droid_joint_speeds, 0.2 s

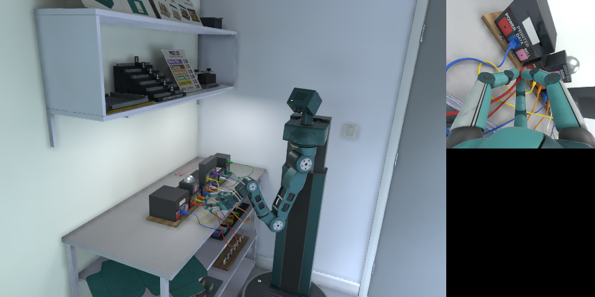R joints 51 13 140 7 -100 81, 312 -399 923, 4 -91 -40, -87 -23 44, 6, tips 0 -12 151, 9 5 150, -11 6 151. Torso joints 520. Base. Camera 1621 221 1671, -88 -36 -30, -39 92 4

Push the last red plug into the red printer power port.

[-0.13, 0.72, -0.52, 0.08, -0.67, 0.12, 1.00, 0.000, 0.000, 0.000, 0.000, 0.000, 0.000, 0.005, -0.005, 0.000, -0.001, 0.000, 0.000, 0.00]
